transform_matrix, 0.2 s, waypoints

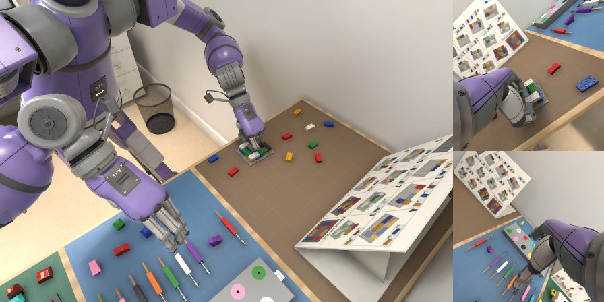R 419 -206 225, 0 0 -100, 100 0 0, 96, tips 15 -12 123, 21 106 124, 4 106 125, -13 107 122. L 391 199 16, 2 3 -100, -91 42 0, 4, tips 18 -33 106, 19 -59 108, 6 -44 63, -11 -43 56. Base. Camera 658 -331 655, -37 55 -75, 85 52 -4
right matrix: 0.000 1.000 0.001 0.419 1.000 0.000 0.000 -0.206 0.000 0.001 -1.000 0.225; gripper: 0.096; thumb: 0.015 -0.012 0.123; index: 0.021 0.106 0.124; middle: 0.004 0.106 0.125; ring: -0.013 0.107 0.122
left matrix: -0.415 -0.909 0.015 0.391 -0.909 0.416 0.029 0.199 -0.032 -0.002 -0.999 0.016; gripper: 0.004; thumb: 0.018 -0.033 0.106; index: 0.019 -0.059 0.108; middle: 0.006 -0.044 0.063; ring: -0.011 -0.043 0.056
base: 0.000 0.000 0.000

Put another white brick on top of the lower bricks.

right matrix: -0.001 1.000 0.000 0.419 1.000 0.001 0.000 -0.206 0.000 0.000 -1.000 0.225
left matrix: -0.408 -0.913 0.004 0.391 -0.913 0.408 0.008 0.197 -0.009 0.000 -1.000 0.013; gripper: 0.000; thumb: 0.019 -0.039 0.102; index: 0.020 -0.050 0.104
